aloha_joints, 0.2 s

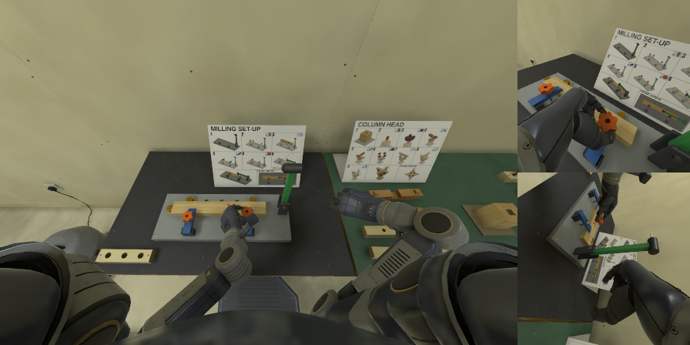R joints 56 -3 -8 130 53 -110 -108, 343 -272 202, 56 -15 -82, 26 96 0, 36, tips 15 11 124, 15 82 126, 6 43 74, -10 40 66, -21 39 59. L joints -30 -23 -22 115 -56 -67 123, 354 48 115, 52 -44 -73, -64 -77 0, 23, tips 15 -18 124, 15 -68 126, 6 -45 63, -10 -42 56, -22 -42 51. Torso joints 714. Base. Head 0 54. Camera 104 -1 716, 58 0 -81, 0 -100 0
[-0.522, -0.398, -0.377, 2.015, -0.983, -1.166, 2.151, 0.24, 0.015, -0.018, 0.124, 0.015, -0.068, 0.126, 0.006, -0.045, 0.063, -0.010, -0.042, 0.056, -0.022, -0.042, 0.051, 0.980, -0.060, -0.139, 2.263, 0.925, -1.919, -1.891, 0.38, 0.015, 0.011, 0.124, 0.015, 0.082, 0.126, 0.006, 0.043, 0.074, -0.010, 0.040, 0.066, -0.021, 0.039, 0.059, 0.714, 0.000, 0.000, 0.000, -0.001, 0.950]

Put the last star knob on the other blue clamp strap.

[-0.524, -0.398, -0.386, 1.969, -1.002, -1.144, 2.191, 0.08, 0.016, -0.034, 0.122, 0.017, -0.053, 0.122, 0.006, -0.044, 0.063, -0.010, -0.042, 0.057, -0.021, -0.041, 0.051, 0.980, -0.061, -0.139, 2.262, 0.925, -1.918, -1.892, 0.37, 0.016, 0.011, 0.124, 0.015, 0.082, 0.126, 0.006, 0.043, 0.074, -0.010, 0.040, 0.066, -0.021, 0.039, 0.059, 0.715, 0.000, 0.000, 0.000, -0.001, 0.950]
